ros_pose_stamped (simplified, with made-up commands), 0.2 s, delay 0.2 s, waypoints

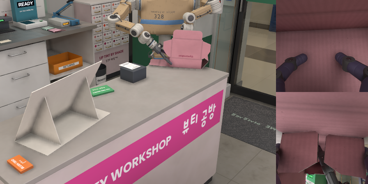R 474 -19 32, 18 77 -62, -98 21 -3, 126, tips 0 -74 146, 0 73 146. L 501 71 21, 47 -10 -88, -20 -98 0, 47, tips 0 31 145, 0 -33 147. Base. Camera 2619 -376 775, -91 6 -41, 6 100 0
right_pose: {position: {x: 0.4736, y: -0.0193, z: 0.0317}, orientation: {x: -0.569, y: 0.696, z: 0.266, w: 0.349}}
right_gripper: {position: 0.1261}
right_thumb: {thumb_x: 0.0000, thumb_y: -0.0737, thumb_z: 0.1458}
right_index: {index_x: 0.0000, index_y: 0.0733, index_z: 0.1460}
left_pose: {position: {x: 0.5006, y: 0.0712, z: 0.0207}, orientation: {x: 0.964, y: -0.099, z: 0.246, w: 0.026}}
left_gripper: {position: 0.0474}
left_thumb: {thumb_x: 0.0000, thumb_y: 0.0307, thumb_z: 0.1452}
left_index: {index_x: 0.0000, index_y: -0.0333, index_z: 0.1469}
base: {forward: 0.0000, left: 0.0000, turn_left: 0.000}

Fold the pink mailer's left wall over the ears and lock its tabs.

right_pose: {position: {x: 0.4735, y: -0.0168, z: 0.0349}, orientation: {x: -0.570, y: 0.689, z: 0.271, w: 0.356}}
right_gripper: {position: 0.1160}
right_thumb: {thumb_x: 0.0000, thumb_y: -0.0624, thumb_z: 0.1497}
right_index: {index_x: 0.0000, index_y: 0.0563, index_z: 0.1515}
left_pose: {position: {x: 0.4986, y: 0.0703, z: 0.0126}, orientation: {x: 0.965, y: -0.097, z: 0.241, w: 0.030}}
left_gripper: {position: 0.0324}
left_thumb: {thumb_x: 0.0000, thumb_y: 0.0312, thumb_z: 0.1457}
left_index: {index_x: 0.0000, index_y: -0.0262, index_z: 0.1470}
base: {forward: -0.0001, left: 0.0006, turn_left: -0.001}
